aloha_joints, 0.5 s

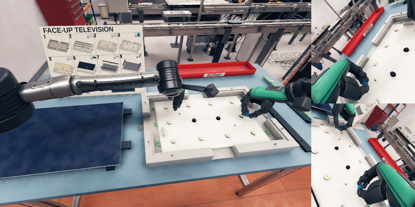R joints 83 101 -86 119 97 -44 -15, 416 -382 65, 0 0 -100, 88 47 0, 5, tips 15 36 124, 24 55 126, 6 55 125, -10 41 57, -22 41 51. L joints 89 13 -91 97 49 -70 66, 477 -128 64, 0 -1 -100, -90 43 -1, 4, tips 15 -37 124, 24 -54 125, 7 -57 125, -10 -42 56, -22 -42 51. Torso joints 258. Base. Head -6 40. Camera 131 -9 444, 69 -8 -72, -10 -99 1
[1.557, 0.220, -1.592, 1.699, 0.859, -1.227, 1.157, 0.04, 0.015, -0.037, 0.124, 0.024, -0.054, 0.125, 0.007, -0.057, 0.125, -0.010, -0.042, 0.056, -0.022, -0.042, 0.051, 1.443, 1.767, -1.509, 2.070, 1.685, -0.767, -0.255, 0.05, 0.015, 0.036, 0.124, 0.024, 0.055, 0.126, 0.006, 0.055, 0.125, -0.010, 0.041, 0.057, -0.022, 0.041, 0.051, 0.258, 0.000, 0.000, 0.000, -0.106, 0.694]

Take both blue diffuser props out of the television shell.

[1.547, 0.462, -1.588, 1.983, 0.795, -1.404, 1.390, 0.00, 0.016, -0.056, 0.117, 0.022, -0.046, 0.122, 0.006, -0.048, 0.120, -0.010, -0.043, 0.056, -0.021, -0.041, 0.052, 1.438, 1.684, -1.484, 1.683, 1.820, -0.809, -0.395, 0.00, 0.018, 0.055, 0.117, 0.021, 0.044, 0.122, 0.005, 0.047, 0.121, -0.010, 0.042, 0.056, -0.021, 0.041, 0.051, 0.258, 0.000, 0.000, 0.000, -0.104, 0.691]
